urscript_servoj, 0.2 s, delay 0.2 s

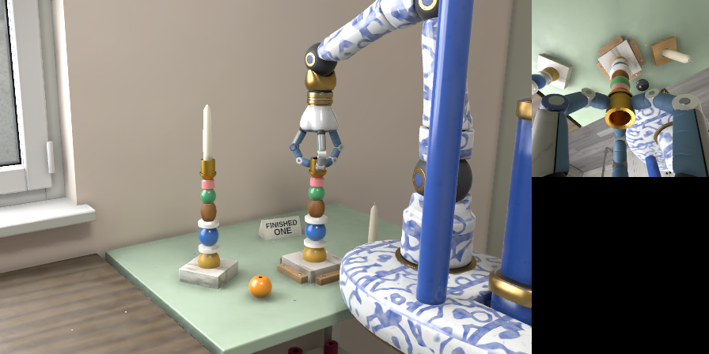R joints 17 -1 24 120 2 62 158, 382 49 257, -3 2 -100, -88 -47 2, 31, tips 0 -23 131, 20 12 132, -21 11 132. Torso joints 539. Base. Camera -719 966 613, 79 -55 -26, -57 -82 1
servoj([0.2957, -0.0128, 0.4262, 2.0999, 0.0332, 1.0797, 2.7620])
rq_move(200)
set_thumb([0.000, -0.023, 0.131])
set_index([0.020, 0.012, 0.132])
set_middle([-0.021, 0.011, 0.132])
set_torso([0.539])
set_base([0.000, 0.000, 0.0000])

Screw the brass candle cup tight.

servoj([0.2949, -0.0119, 0.4270, 2.0994, 0.0348, 1.0814, 2.7596])
rq_move(189)
set_thumb([0.000, -0.026, 0.132])
set_index([0.023, 0.013, 0.132])
set_middle([-0.024, 0.013, 0.133])
set_base([0.000, 0.000, 0.0001])
